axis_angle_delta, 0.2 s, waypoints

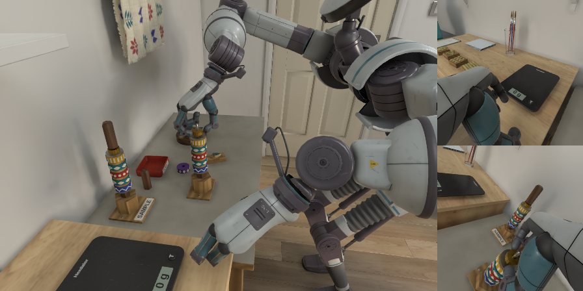R 623 176 220, -4 6 -100, 91 41 -1, 20, tips 24 29 133, 26 87 135, 9 54 87. L 545 556 183, 37 -33 -87, -66 -75 1, 36, tips 23 -19 141, 23 -97 143, 8 -54 93. Camera 516 907 605, 5 -86 -50, -100 -5 -2

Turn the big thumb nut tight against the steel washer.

right position: 0.1 0.1 0.2; rotation: 0.05 0.00 1.00 20.5; gripper: 2.0; thumb: 0.0 0.1 0.0; index: 0.0 0.0 0.0; middle: 0.0 0.0 0.5
left position: 0.0 0.1 0.0; gripper: 3.6; thumb: 0.0 0.0 0.0; index: 0.0 -0.1 0.1; middle: 0.0 -0.1 0.0
